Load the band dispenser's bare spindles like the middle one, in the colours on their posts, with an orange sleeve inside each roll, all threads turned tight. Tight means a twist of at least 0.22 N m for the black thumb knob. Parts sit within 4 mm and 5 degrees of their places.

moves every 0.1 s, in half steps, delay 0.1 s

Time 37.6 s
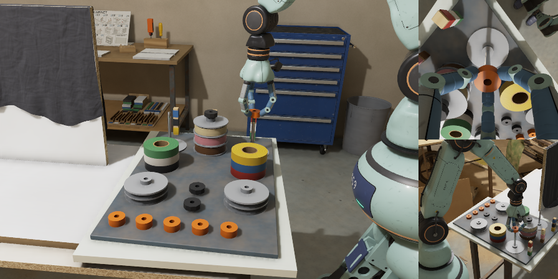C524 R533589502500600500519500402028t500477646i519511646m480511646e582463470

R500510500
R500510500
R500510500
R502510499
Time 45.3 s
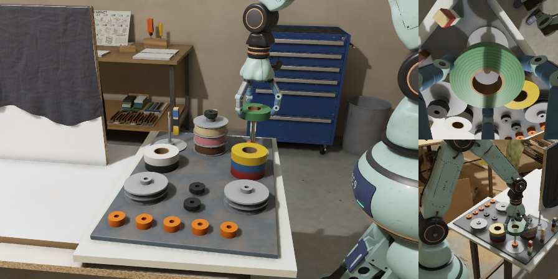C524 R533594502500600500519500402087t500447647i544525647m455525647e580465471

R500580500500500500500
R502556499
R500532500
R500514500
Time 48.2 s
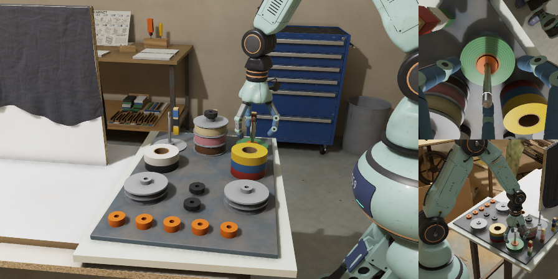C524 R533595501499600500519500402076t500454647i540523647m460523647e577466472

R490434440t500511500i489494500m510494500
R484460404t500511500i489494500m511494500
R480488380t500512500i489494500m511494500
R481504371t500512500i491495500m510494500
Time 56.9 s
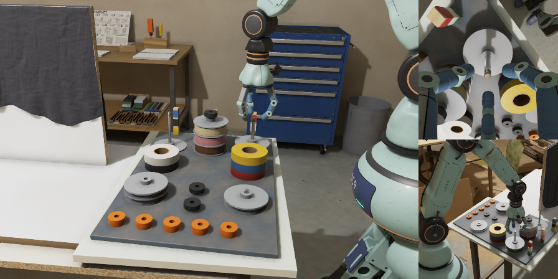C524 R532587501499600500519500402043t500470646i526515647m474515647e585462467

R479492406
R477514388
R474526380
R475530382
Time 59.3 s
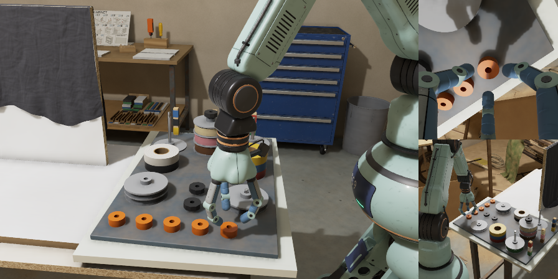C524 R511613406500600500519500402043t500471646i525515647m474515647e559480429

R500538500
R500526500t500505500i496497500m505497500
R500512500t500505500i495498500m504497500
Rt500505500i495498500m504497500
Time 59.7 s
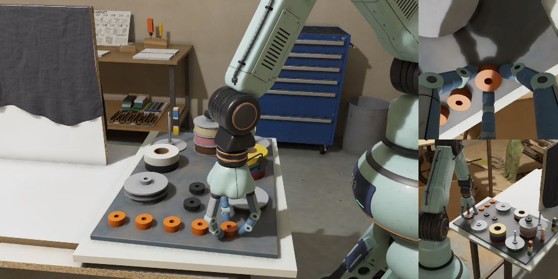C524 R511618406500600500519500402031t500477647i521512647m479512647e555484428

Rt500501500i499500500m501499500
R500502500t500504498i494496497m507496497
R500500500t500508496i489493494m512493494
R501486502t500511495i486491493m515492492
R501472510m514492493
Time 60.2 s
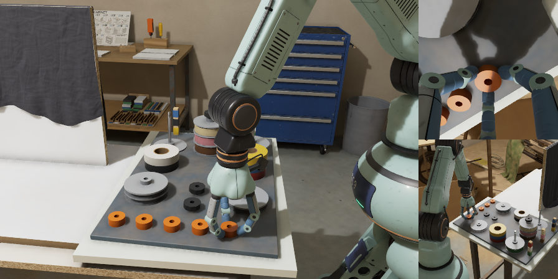C524 R511618406500600500519500402029t500477646i520511646m481511646e556483428

R508458537i488492494
R516452571m512492494
R522454600
R525460618
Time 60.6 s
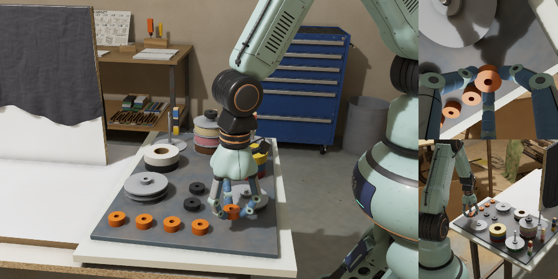C524 R514608420500600499519499402028t500478646i520511646m481511646e563475437

R528462626
R529462628
R529462628
R527462630
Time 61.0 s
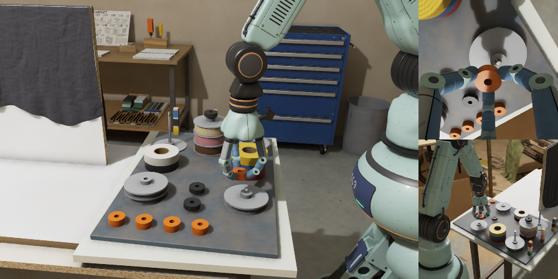C524 R519600443500600499519499402028t500478646i520511646m481511646e572467450

R527462628
R529462628
R529462628
R527462628
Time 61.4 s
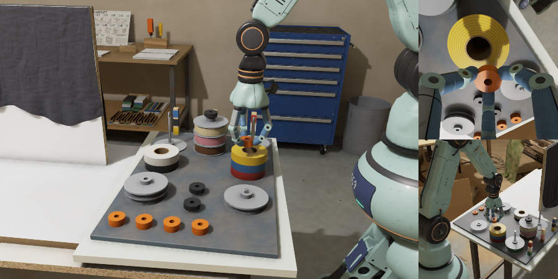C524 R527591474499600499519499402028t500478646i520511646m481511646e581462460

R525464623
R523468617
R518482591
R513498563
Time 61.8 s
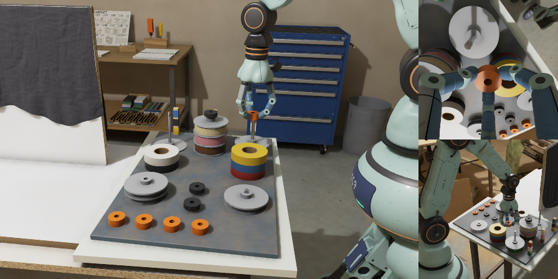C524 R531585496499600499519499402028t500478646i520511646m481511646e585461467

R507514533
R499520511
R499514503
R500506500
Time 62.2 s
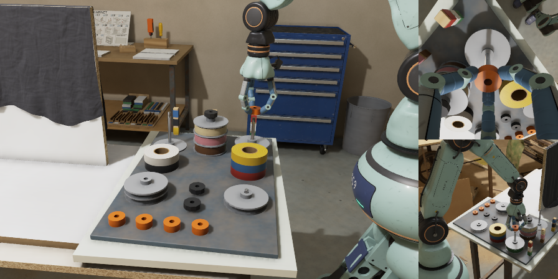C524 R533588503500600500519500402028t500478646i520511646m481511646e583463469

hold
hold
hold
R500504500
R500508500
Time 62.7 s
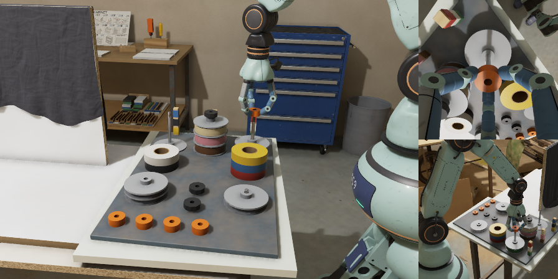C524 R533588503500600500519500402028t500478646i520511646m481511646e583463469

R500512500
R500512500
R500510500
R500510500
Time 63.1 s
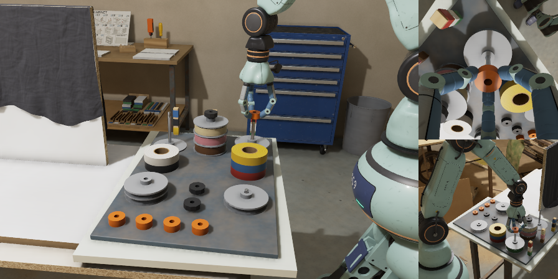C524 R533590503500600500519500402028t500478646i520511646m481511646e582464470

R500512500
R500512500i488491494
R500512500
R500510500
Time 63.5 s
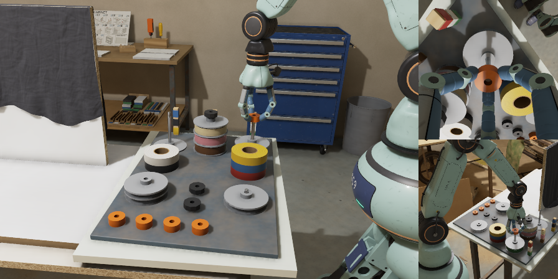C524 R533593503500600500519500402028t500478646i520511646m481511646e580465471

R500506500
hold
hold
R500510500
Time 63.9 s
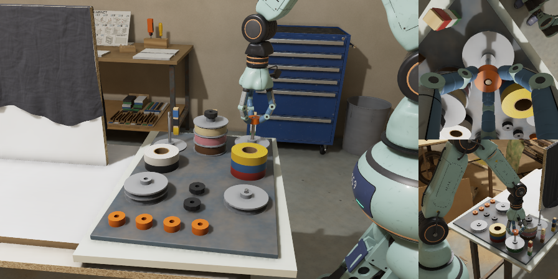C524 R533594503500600500519500402028t500477646i520511646m481511646e580465471

R500524500
R500544500m511491494
R500556500
R500548500
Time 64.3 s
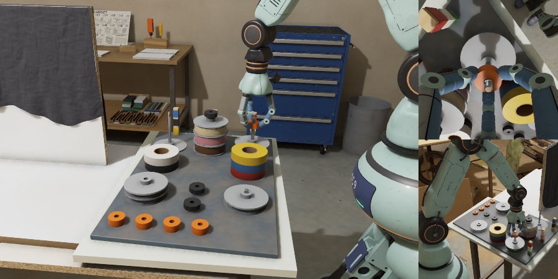C524 R533601503500600500519500402028t500477646i520511646m481511646e574469475

R500532500t500508497i491493496m509494496
R500516500t500503499i497498499m503498499
R500508500t500499500i501501500m499501500
Rt500497500i503502500m497502500
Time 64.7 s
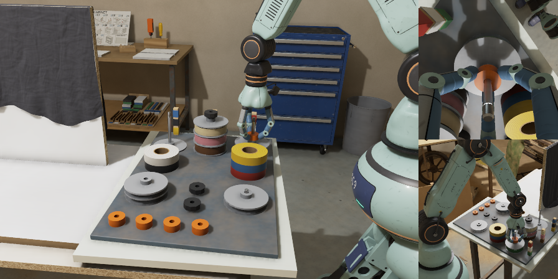C524 R533607503500600500519500402030t500477646i520511646m481511646e571471476

Rt500495500i504502500m496502500
Rt500494500i505503500m495503500
Rt500496500m496502500
R500496500t500499500i502501500
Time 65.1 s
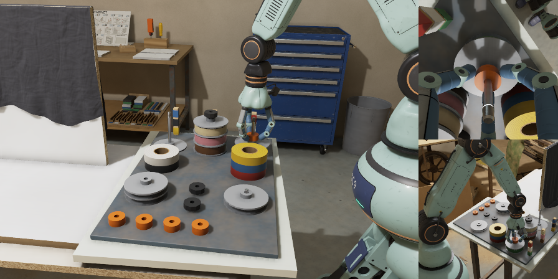C524 R533607503500600500519500402040t500471647i524514646m476514646e571471476

R500486500
R500470500t500494500i505503500m494503500
R500440500t500482500i516509500m484509500
R493418498t500471500i525515500m475515500
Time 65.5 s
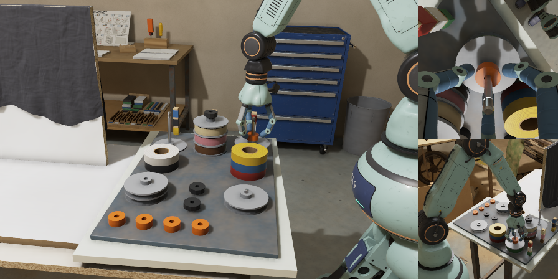C524 R533600503500600500519500402054t500464647i530517647m470517647e576468474

R466418488
R437434477
R404458467
R383482460
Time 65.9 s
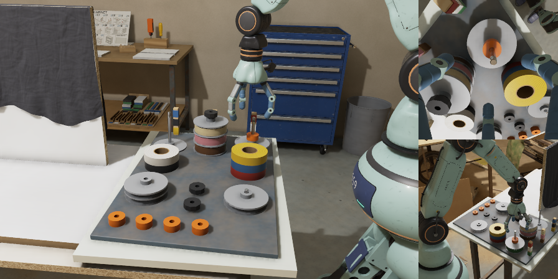C524 R523586499500600500519500402100t500441647i550529647m450529647e578465468

R373494455
R375500456m499500500
R373502455
R374506454
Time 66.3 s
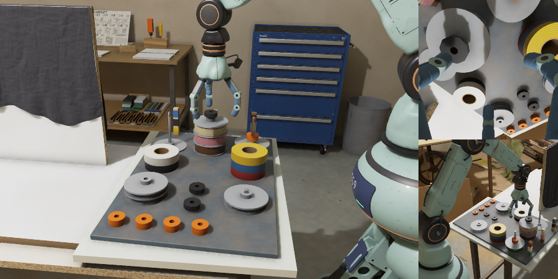C524 R496585490501600500519500402102t500441647i551530646m449530646e562475467

R380518456
R387534460
R419556473
R457570485
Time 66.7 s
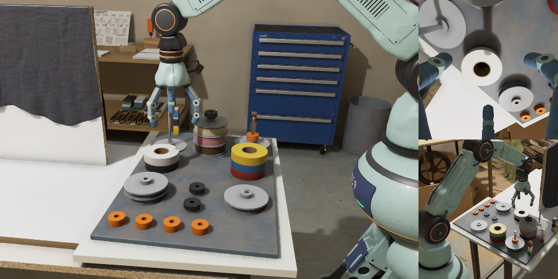C524 R471590481501600500519500402102t500441647i551530646m449530646e547491465

R484562495
R496540499
R501520502
hold
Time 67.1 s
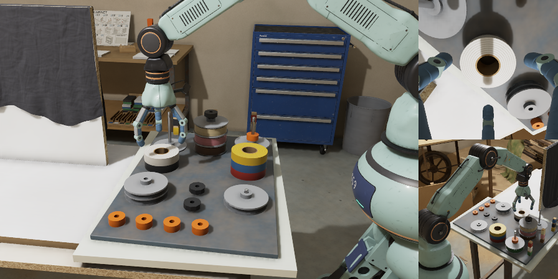C524 R468601480500600500519500402102t500441647i551530646m449530646e543497465

hold
hold
R500500500
R500502500
R500510500
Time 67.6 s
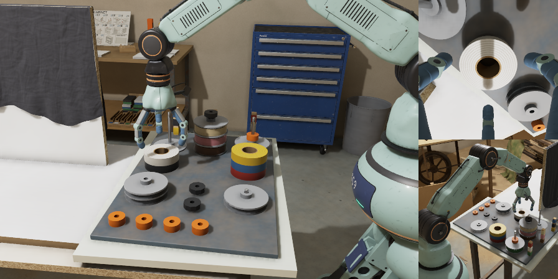C524 R468602480500600500519500402102t500441647i551530646m449530646e543497465

R500520500t500505500i495497500m505497500
R499534498
R499544498
R500538500t500502500i495497500m505497500
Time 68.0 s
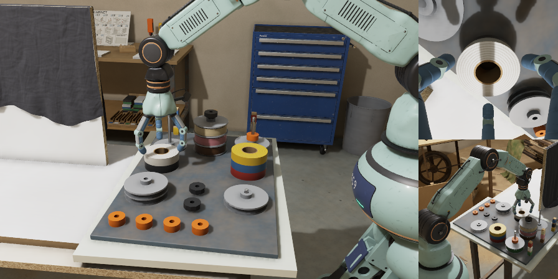C524 R468608479500600500519500402093t500445647i547527646m453527646e541500466

R498524501m505497500
R500512500t500502500i499500500
Rt500499500i498499500m502499500
Rt500505500i492495500m508496500
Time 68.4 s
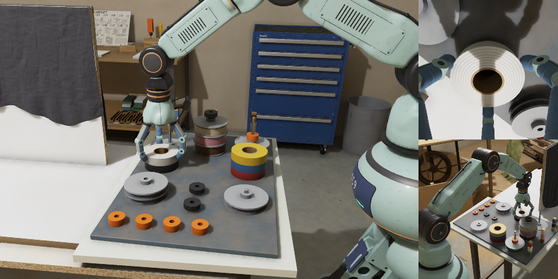C524 R468611479500600500519500402090t500445647i545526646m455526646e540502466

Rt500510500i485491499m515492499
R500498500t500514499i481489497m519489497
R500488500
R500472500
R500446500
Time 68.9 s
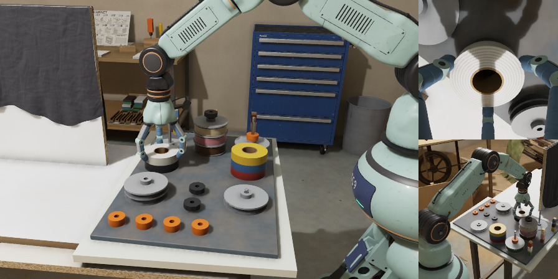C524 R468610480500600500519500402087t500446647i544525646m456525646e541501466

R503422501
R515410506
R534412514
R568430526
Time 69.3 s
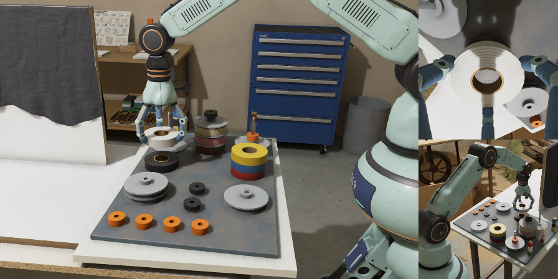C524 R471591481499600500519500402087t500446647i544525646m456525646e548490465

R596452533
R610470539
R617482540
R620486542
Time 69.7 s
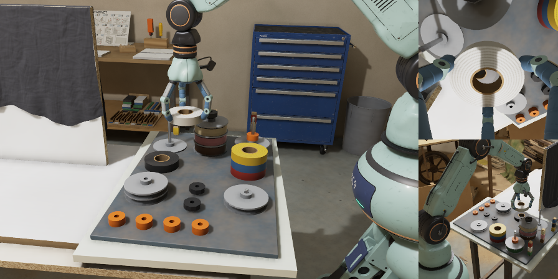C524 R491584488499600500519500402087t500446647i544525646m456525646e564474467

R618488542
R616488543
R615488541
R605496536
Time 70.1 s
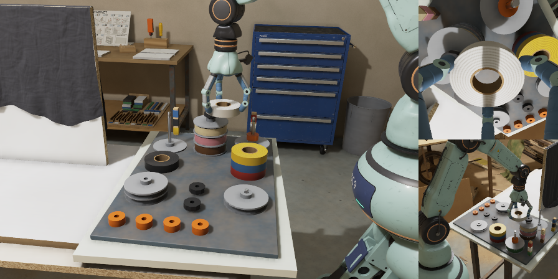C524 R519581498499600500519500402087t500446647i544525646m456525646e580464467

R589508531
R555530519
R525552511
R508568504
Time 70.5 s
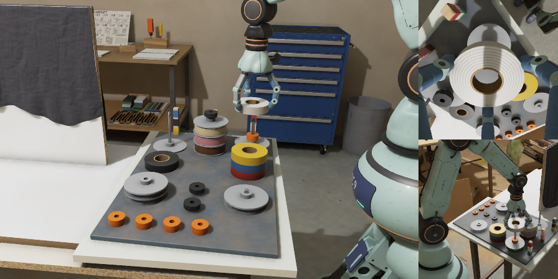C524 R533587502500600500519500402087t500446647i544525646m456525646e584462469

R501570502
R500556500
R502534499
R501514497
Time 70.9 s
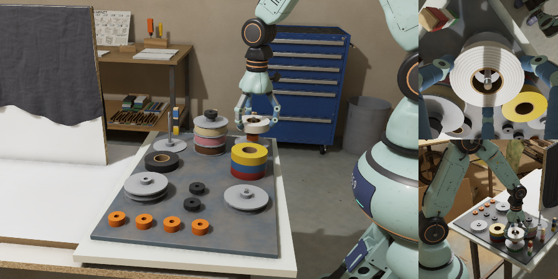C524 R533599502500600500519500402087t500446647i544525646m456525646e577467473

hold
R500500500
hold
hold
R500502500
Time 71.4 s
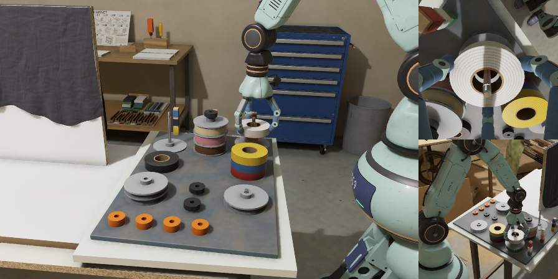C524 R533600502500600500519500402087t500446647i544525646m456525646e576467473

R500506500
R500512500
R500516500
R500524500i483490498
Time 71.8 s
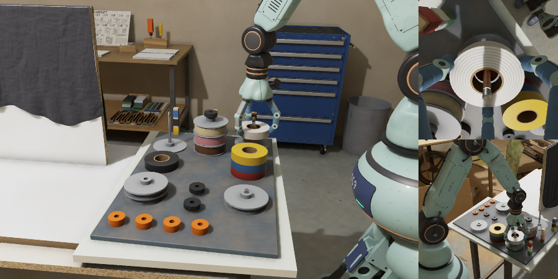C524 R533602502500600500519500402087t500446647i544525646m456525646e575469474

R500528500
R500524500
R500518500t500510499i487492498m513492498
R500510500t500503500i495497500m504497500
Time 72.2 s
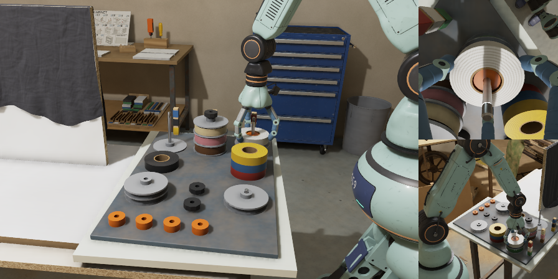C524 R533608502500600500519500402087t500446647i545525647m456525646e571471476

R500504500t500499500i501501500m499500500
Rt500497500i503502500m497502500
R500500500t500495500i504503500m496503500
Rt500494500i507504500m493505500
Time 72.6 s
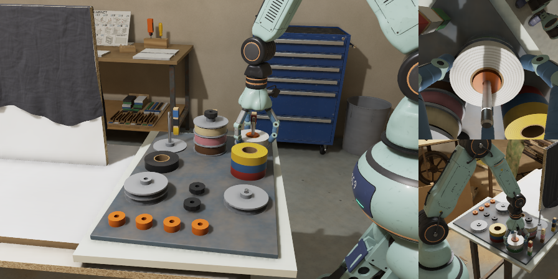C524 R533608502500600500519500402094t500443647i547527647m453526646e571472476

Rt500497500i505503500m495504500
Ri503502500m497502500
R500498500t500501500i500501500
R500488500
